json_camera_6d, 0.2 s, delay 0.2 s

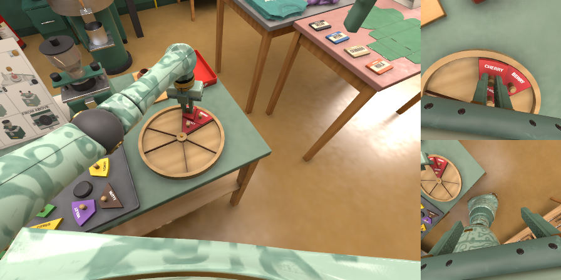R 220 -131 213, 0 53 85, 100 6 -4, 110. L -81 -111 708, 0 52 85, 99 12 -8, 13. Base. Camera 1397, 0 -53 -85
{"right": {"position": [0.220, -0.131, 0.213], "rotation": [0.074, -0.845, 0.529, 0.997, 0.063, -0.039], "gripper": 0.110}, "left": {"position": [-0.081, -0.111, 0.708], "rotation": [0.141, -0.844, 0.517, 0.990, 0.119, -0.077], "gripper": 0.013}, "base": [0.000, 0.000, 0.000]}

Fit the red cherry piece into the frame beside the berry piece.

{"right": {"position": [0.220, -0.131, 0.213], "rotation": [0.074, -0.846, 0.529, 0.997, 0.063, -0.039], "gripper": 0.110}, "left": {"position": [-0.080, -0.106, 0.715], "rotation": [0.142, -0.845, 0.516, 0.990, 0.119, -0.078], "gripper": 0.000}, "base": [0.000, 0.000, 0.000]}
